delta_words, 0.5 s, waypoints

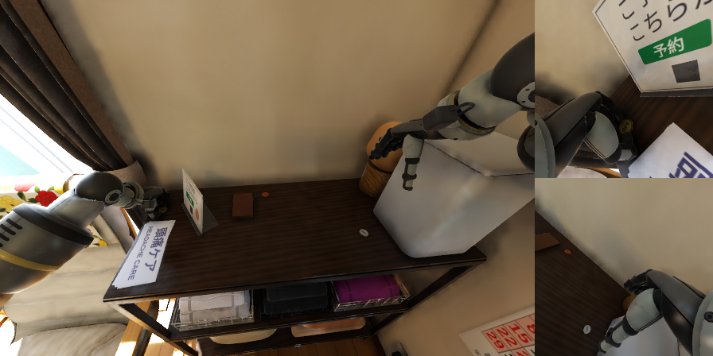R 235 196 282, 0 100 0, -10 0 100, 81, tips 13 -10 103, 18 89 104, 3 90 105, -11 90 102, -24 88 86. L -324 420 373, 0 100 1, -7 1 -100, 12, tips 14 -22 90, 14 -56 91, 5 -37 60, -8 -34 54, -18 -33 48. Camera 417, 0 61 79, 100 0 0

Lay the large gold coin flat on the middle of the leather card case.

R right 0 L up 14 near 1 tipaway 0 close 12t501496499i501505500m500500495r500500497l500500496
